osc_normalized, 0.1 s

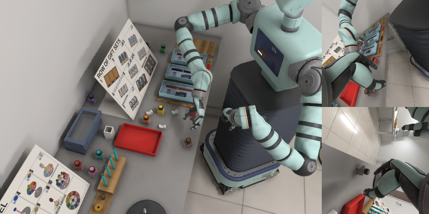R 487 84 90, 70 10 -71, -14 99 0, 30, tips 13 10 104, 13 69 105, 5 37 63. L 360 178 147, 0 0 -100, -9 100 0, 23, tips 13 -14 104, 13 -64 105, 6 -37 62. Base. Camera 848 718 1142, -21 -57 -79, -94 35 0

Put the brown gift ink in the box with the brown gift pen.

[0.021, 0.098, -0.050, 0.010, -0.074, 0.021, 0.23, 0.000, 0.000, 0.000, 0.000, 0.000, 0.000, 0.000, 0.000, 0.000, 0.000, 0.002, 0.000, 0.000, 0.000, 0.000, 0.42, 0.000, 0.000, 0.000, 0.000, 0.000, 0.000, 0.000, 0.000, 0.000, 0.000, 0.000, 0.000]
